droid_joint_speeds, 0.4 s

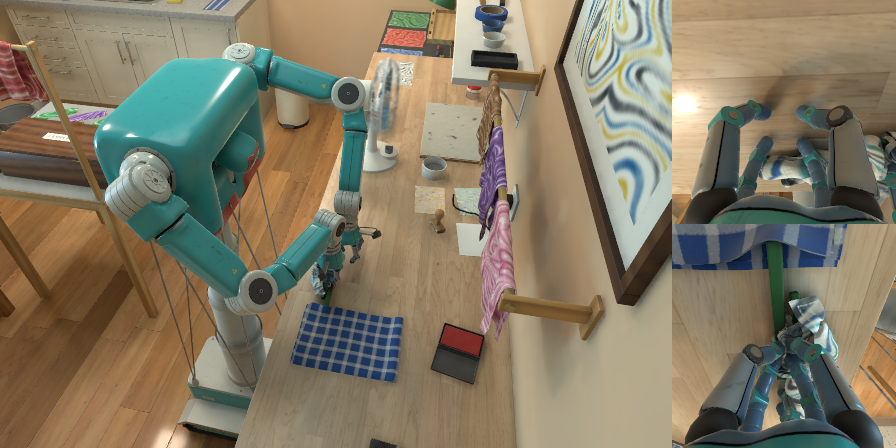R joints 41 13 -63 87 42 -92 -65, 362 -38 946, 0 0 -100, -71 70 0, 1, tips 0 -6 124, 9 0 125, 0 8 124, -9 0 126. L joints 84 17 -122 85 -94 40 42, 387 84 923, 0 0 -100, 69 -72 0, 40, tips 0 26 123, 27 0 123, 0 -27 123, -30 0 124. Torso joints 679. Base. Camera 582 -909 2011, -16 71 -69, 98 22 -1

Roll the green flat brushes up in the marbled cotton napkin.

[0.00, 0.00, 0.00, 0.00, 0.00, 0.00, 0.00, 1.00, 0.000, 0.000, 0.000, 0.000, 0.000, 0.000, 0.000, 0.000, 0.000, 0.000, 0.000, 0.000, -0.02, 0.00, 0.01, -0.05, 0.04, 0.01, -0.07, 0.69, 0.000, 0.000, 0.000, 0.000, 0.000, 0.000, 0.000, 0.000, 0.000, 0.006, 0.000, 0.000, 0.000, 0.000, 0.000, 0.000]
